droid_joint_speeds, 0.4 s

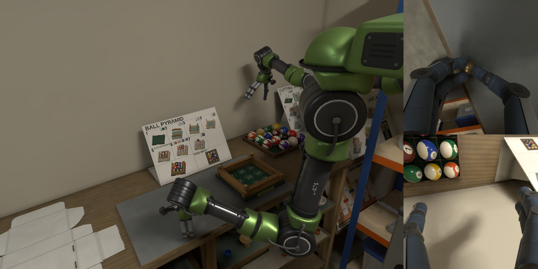R joints 0 72 37 -22 -96 -95, 832 -213 288, 16 31 -94, -10 95 30, 126, tips 0 -75 146, 12 74 147, -12 74 147. L joints 47 1 113 37 -96 121, 400 468 35, 0 0 -100, 93 -37 0, 4, tips 0 10 143, 12 -13 145, -12 -10 145. Torso joints 647. Base. Camera -251 716 741, 80 -42 -43, -49 -87 -8

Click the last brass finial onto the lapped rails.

[0.00, 0.00, 0.00, 0.00, 0.00, 0.00, 0.00, 0.000, 0.000, 0.000, 0.000, 0.000, 0.000, 0.000, 0.000, 0.000, -0.08, 0.14, 0.39, 0.07, -0.42, 0.32, 1.00, 0.000, -0.006, -0.003, 0.000, 0.002, -0.002, 0.000, 0.006, 0.000, 0.000, 0.000, 0.000, 0.000]
